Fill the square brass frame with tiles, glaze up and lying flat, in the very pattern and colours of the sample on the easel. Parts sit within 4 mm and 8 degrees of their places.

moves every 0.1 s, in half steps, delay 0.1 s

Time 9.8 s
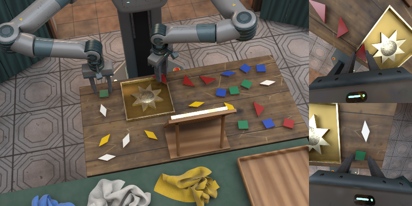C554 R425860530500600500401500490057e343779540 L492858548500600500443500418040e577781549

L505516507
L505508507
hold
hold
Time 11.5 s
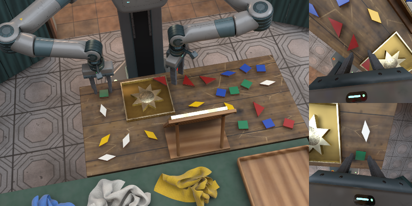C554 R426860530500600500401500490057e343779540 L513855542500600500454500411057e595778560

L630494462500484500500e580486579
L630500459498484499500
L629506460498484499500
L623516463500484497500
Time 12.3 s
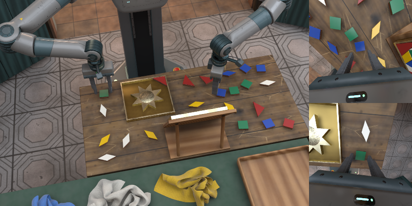C554 R426860530500600500401500490057e343779540 L555858529500600501472501404057e618777584

L517508496
hold
hold
hold
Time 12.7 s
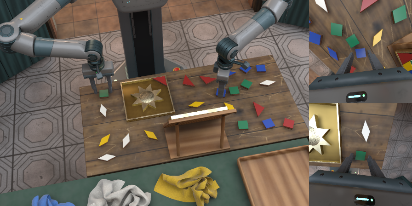C554 R426860530500600500401500490057e343779540 L559860527500600500475500403057e619778586

hold
hold
L496498502
hold
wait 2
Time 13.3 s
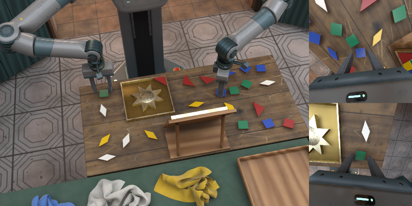C554 R426860530500600500401500490057e343779540 L559860527500600500474500403057e619778586

hold
L499512502
L499524502
L499524502
hold
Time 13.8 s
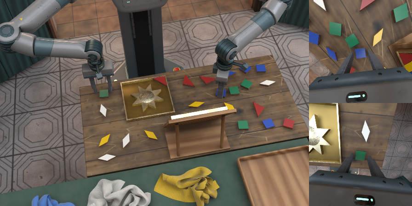C554 R426860530500600500401500490057e343779540 L559863527500600500474500403057e618779586

hold
hold
L500498503500500500480
hold
hold
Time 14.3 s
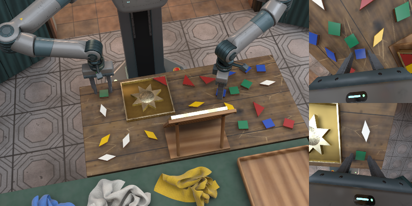C554 R426860530500600500401500490057e343779540 L559864527500600500474500403045e618780586

hold
L499494502500502500500
L493468502500508500496e497478492
L478442505500516500500
L438438510500518500500
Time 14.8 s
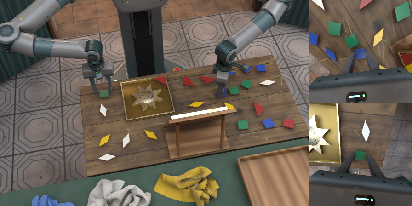C554 R426860530500600500401500490057e343779540 L559863527500600500473501404040e618779586

L401454518500516500500
L373474523500514500500
L363482522500514500500
L361486524500512500500
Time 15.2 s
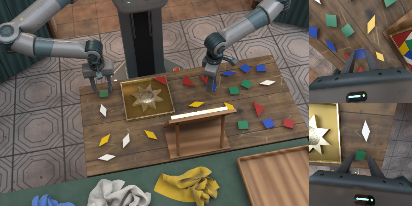C554 R426860531500600500401500490057e343780540 L545854529500600500464500407040e613775578

L361488524502512501500e415498414
L363492525500512503500e411500419
L363494525500514503500e405502421
L363500525499514502500e393508422
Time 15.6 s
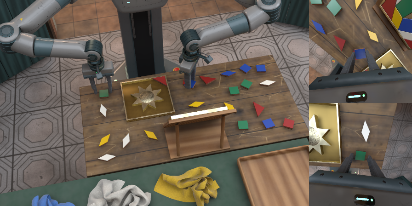C554 R426860530500600500401500490057e343779540 L521852533501600500457501410040e599774564

L363500525500512500500
L363502525500512500500
L364506523502512501500
L371514524500512503500
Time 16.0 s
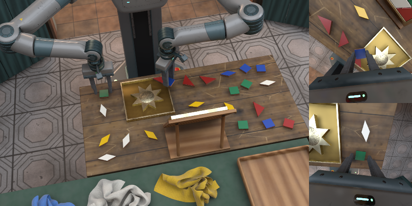C554 R426860530500600500401500490057e343779540 L497852537501600500450501413040e580775550

L381518522499512502500
L408522518
L433522514499506502500
L464516508
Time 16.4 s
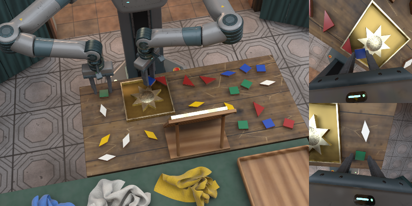C554 R425860530500600500401500490057e343779540 L476855540501600500444501417040e560779542

hold
hold
hold
L502498501
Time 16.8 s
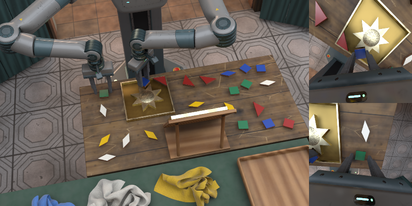C554 R426860530500600500401500490057e343779540 L472858541500600500443500418040e556781541

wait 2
L503498503
hold
L504498501
hold
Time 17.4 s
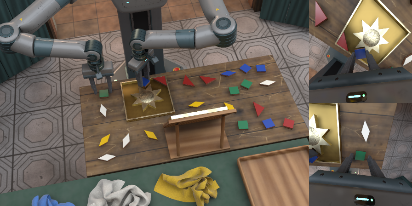C554 R425860530500600500401500490057e343779540 L472858541500600500443500418040e556781541

hold
hold
L500510503
L502518501
L502522501
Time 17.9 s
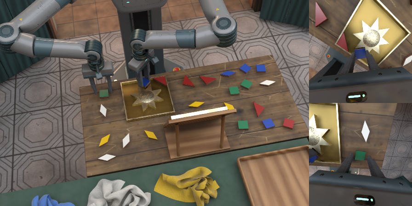C554 R425860530500600500401500490057e343779540 L472858541500600500443500418040e556781541

L504516498
L503510500
hold
hold
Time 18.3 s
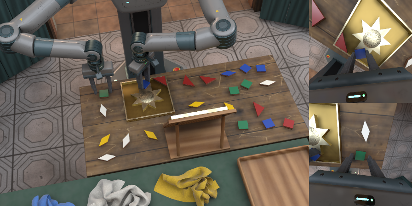C554 R425860530500600500401500490057e343779540 L472861541500600500443500418040e556784541

hold
L502498501500500500517
hold
hold
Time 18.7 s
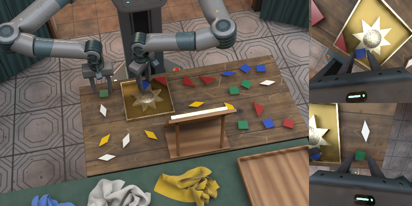C554 R425860530500600500401500490057e343779540 L472862541500600500444500417057e556784542

hold
L507496501
L538480501
L578466501e574470521
L612464501e609464536
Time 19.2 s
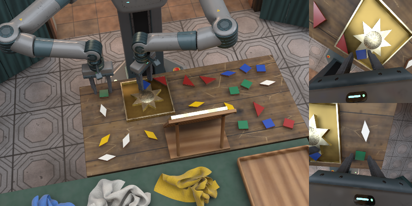C554 R425860530500600500401500490057e343779540 L475860540500600500443500418057e558783542

L629472500
L635482502
L636486501
L636488501
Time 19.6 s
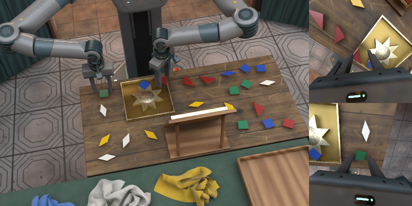C554 R426860530500600500401500490057e343779540 L497856540500600500443500418057e578778549

L636490501
L636492501
L636494501e602484590
L638496499498498499500
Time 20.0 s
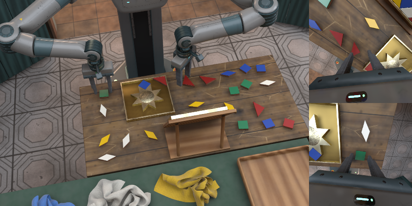C554 R426860530500600500401500490057e343779540 L520854540499600500443500418057e598776563

L636498501
L636500501
L636500501
L635502499501500498500
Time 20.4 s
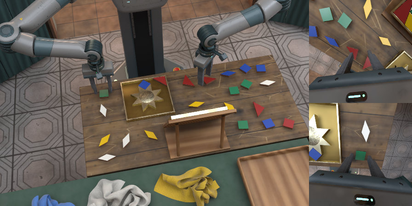C554 R426860530500600500401500490057e343779540 L543854539499600500444499417057e615774580

L636504498e554496591
L635506499e546496587
L635508499e539494581
L628514501
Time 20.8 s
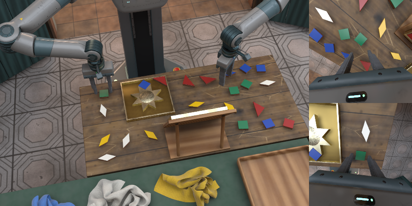C554 R426860530500600500401500490057e343779540 L567855539499600500444500417057e625774597

L618518501
L592522500
L567522499
L537516500
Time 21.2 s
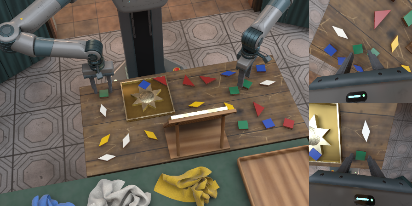C554 R426860530500600500401500490057e343779540 L586859539499600500444500417057e630774609

hold
L503500503
hold
hold
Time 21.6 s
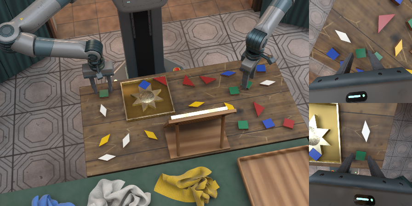C554 R426860530500600500401500490057e343779540 L589860539500600500444500417057e631775611

L499498502500498500500
hold
L499504502
L497518500
